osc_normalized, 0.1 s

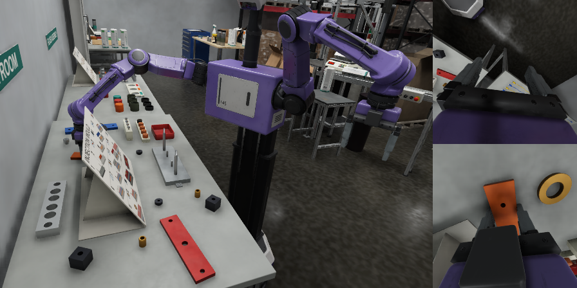R 565 -457 13, 0 0 -100, -70 -71 0, 50. L 301 539 325, 0 0 -100, 0 100 0, 94. Base. Camera 1096 617 635, -73 -53 -44, -61 79 8

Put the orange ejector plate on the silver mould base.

[-0.077, 0.021, 0.077, -0.001, 0.000, 0.058, 0.16, 0.000, 0.000, 0.000, 0.000, 0.000, 0.000, -1.00, 0.000, 0.000, 0.000]
